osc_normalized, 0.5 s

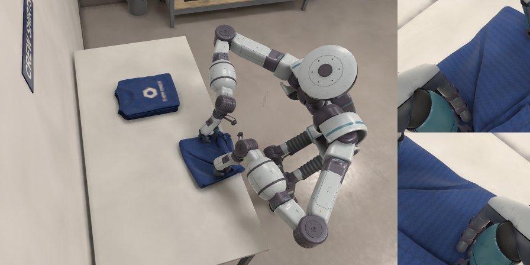R 618 -108 31, -20 0 -98, 97 11 -20, 13, tips 21 42 153, 30 75 154, 6 75 154. L 611 101 29, -19 0 -98, -98 6 19, 7, tips 21 -44 153, 29 -71 154, 6 -71 154. Base. Camera 1047 805 1509, -21 -54 -82, -96 28 6

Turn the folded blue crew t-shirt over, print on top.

[-0.049, -0.010, 0.002, -0.003, -0.071, 0.001, 0.51, -0.001, -0.015, 0.004, -0.001, 0.025, 0.005, 0.007, 0.021, 0.001, -0.046, 0.001, 0.004, 0.000, -0.085, 0.003, 0.72, -0.001, 0.021, 0.003, 0.000, -0.021, 0.002, 0.001, -0.024, 0.007, 0.000, 0.000, 0.000]
